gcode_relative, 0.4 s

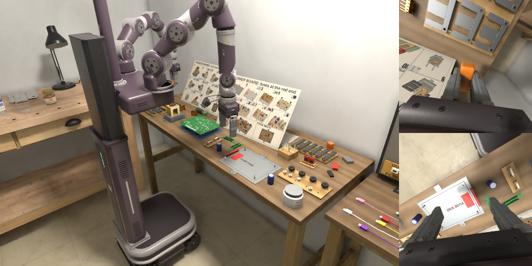R 241 -416 159, -1 0 -100, 30 95 0, 94. L 485 409 146, -1 -1 -100, -21 98 -1, 23. Base. Camera -437 -1160 678, 51 72 -47, 80 -60 -5

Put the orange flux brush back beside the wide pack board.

T1 G91 G1 X0.1 Y0.5 Z0.2
T2 G91 G1 X11.0 Y27.3 Z-56.8 A0.3 B0.0 C4.9 S0.0
